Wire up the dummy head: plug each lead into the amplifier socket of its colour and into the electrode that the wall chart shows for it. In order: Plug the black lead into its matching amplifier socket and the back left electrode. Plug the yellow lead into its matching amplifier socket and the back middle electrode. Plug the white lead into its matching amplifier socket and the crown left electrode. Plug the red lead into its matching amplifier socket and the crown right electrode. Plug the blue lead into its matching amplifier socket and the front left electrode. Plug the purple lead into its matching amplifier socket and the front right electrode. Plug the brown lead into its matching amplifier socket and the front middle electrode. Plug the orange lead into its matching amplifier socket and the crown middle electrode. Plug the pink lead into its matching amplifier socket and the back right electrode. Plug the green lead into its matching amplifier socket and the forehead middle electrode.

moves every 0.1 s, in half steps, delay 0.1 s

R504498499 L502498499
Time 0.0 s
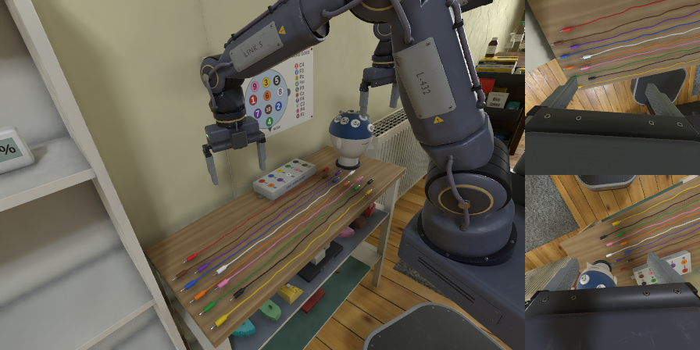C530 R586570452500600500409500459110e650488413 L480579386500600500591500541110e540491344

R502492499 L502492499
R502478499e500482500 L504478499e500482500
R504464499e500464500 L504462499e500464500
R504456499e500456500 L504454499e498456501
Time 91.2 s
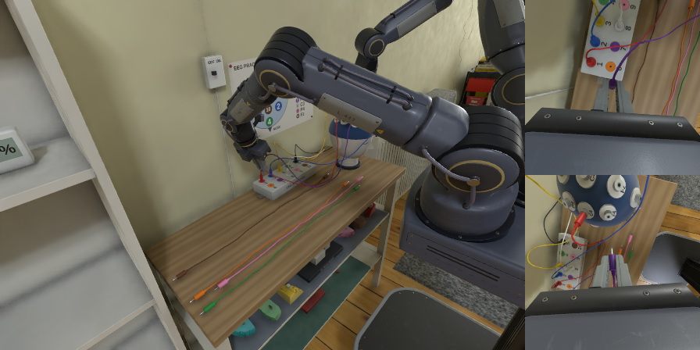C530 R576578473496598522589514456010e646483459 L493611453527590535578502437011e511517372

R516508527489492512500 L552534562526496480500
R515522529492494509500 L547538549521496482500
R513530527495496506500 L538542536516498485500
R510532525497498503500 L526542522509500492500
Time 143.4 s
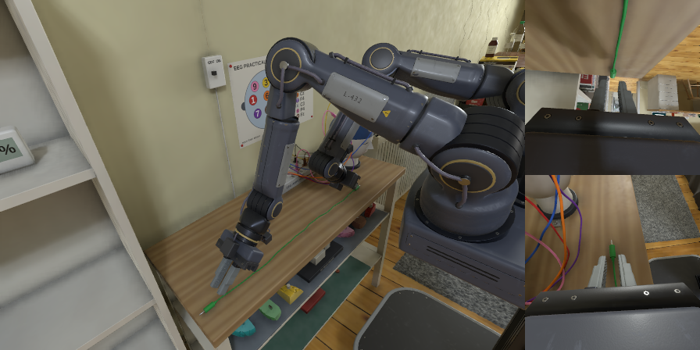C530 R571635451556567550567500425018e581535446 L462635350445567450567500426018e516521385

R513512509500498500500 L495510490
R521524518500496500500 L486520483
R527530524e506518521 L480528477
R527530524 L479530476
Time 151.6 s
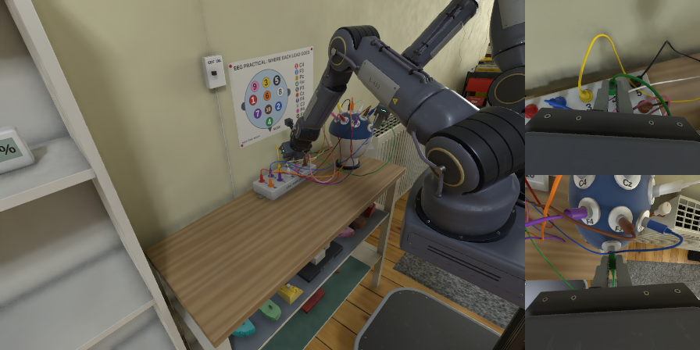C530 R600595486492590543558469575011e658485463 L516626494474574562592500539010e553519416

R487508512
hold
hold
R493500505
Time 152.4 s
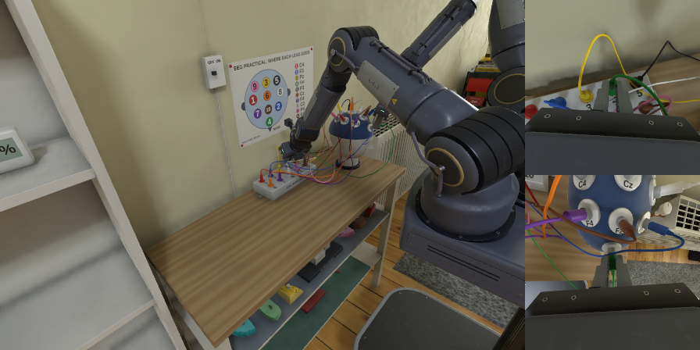C530 R600596487492590543558470575011e658485464 L516626494474574562592500539010e552520416

hold
R502494494
R508490488
R510488485
R513486482
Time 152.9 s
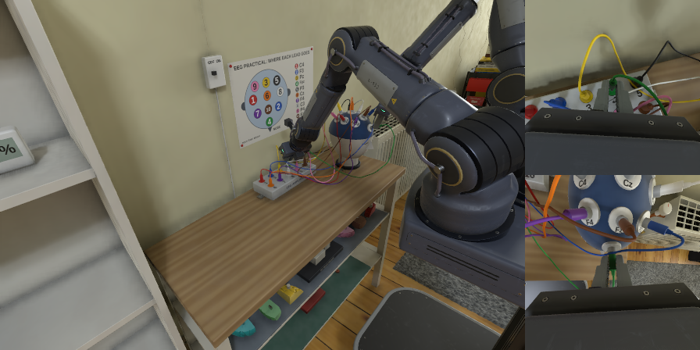C530 R600596486491590543558470575011e658485463 L516626494474574561592500539010e553519416

R504480493
R495476503
R491476508
R492480506
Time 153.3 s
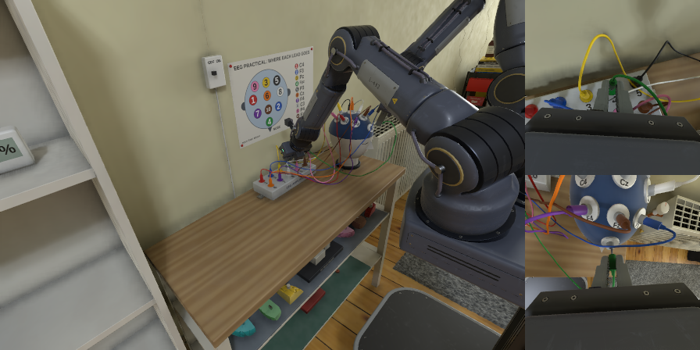C530 R601592485491590543558470575011e661482459 L516626494474574562592500539010e553519416

R500498500
R508520491
R512532486
R512532484
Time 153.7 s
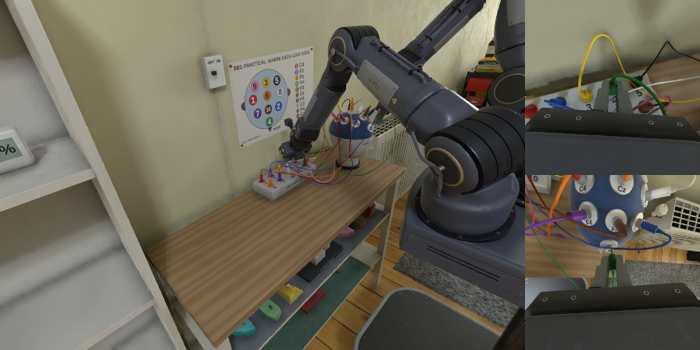C530 R601592485491590543558470575011e661483459 L516626494474574562592500539010e553519416

R512530484e489518525
R510528485e490516523
R505510494e495506509
R497488500
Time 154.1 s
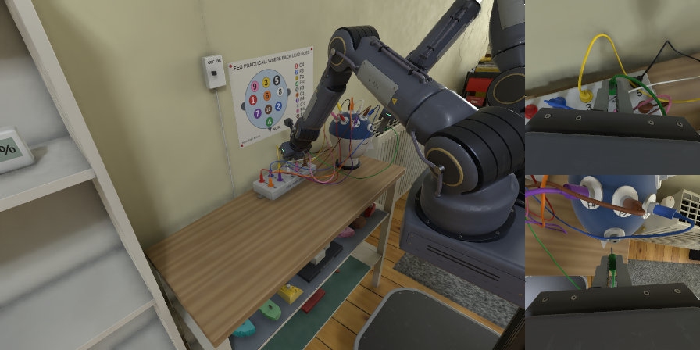C530 R604599483491590543559470575011e658486464 L516626494474574562592500539010e553519416

R493474505
R493474505
R500478500
R505486494
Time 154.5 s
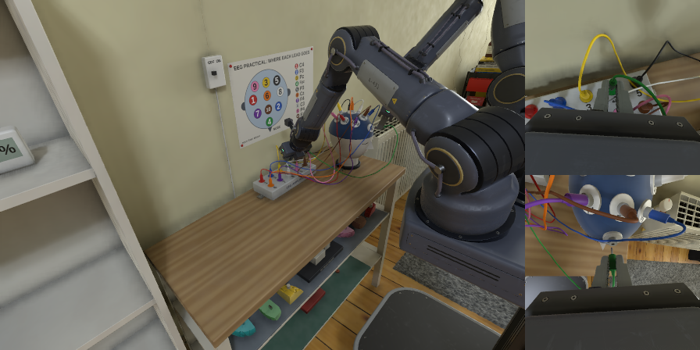C530 R603595484491590543558470575011e660484461 L516626494474574562592500539010e553519416

hold
R501498496
hold
hold
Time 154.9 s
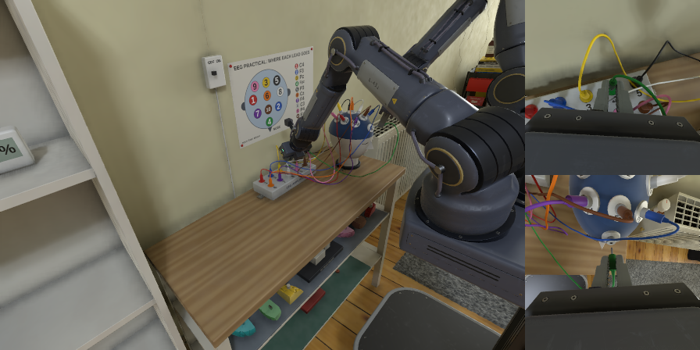C530 R603594483491590543558470575011e661483460 L516626494474574562592500539010e553519416

R497500500
R495502503
R492504506
R491506508
R493504508
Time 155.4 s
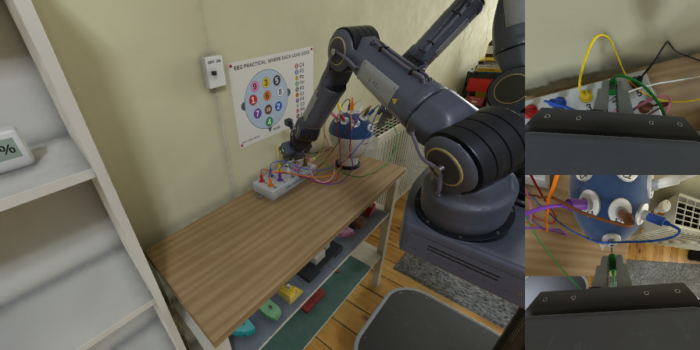C530 R602594484491590543558470575011e660484461 L516626494474574562592500539010e553519416

R496502505
R496500502
hold
R497500500
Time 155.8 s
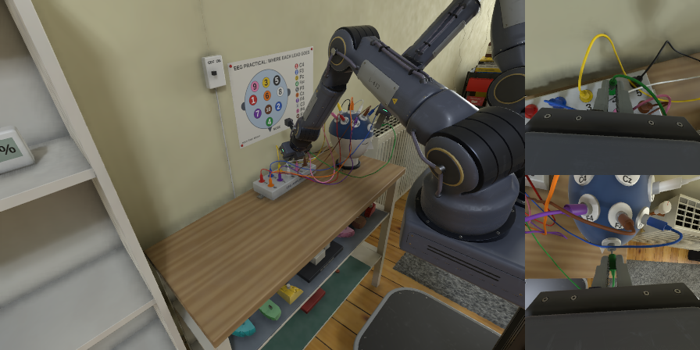C530 R601595485492590543558470575011e659484462 L516626494474574562592500539010e553519416

hold
R497500500
R495502503
R492502506
R491504508
R488506511
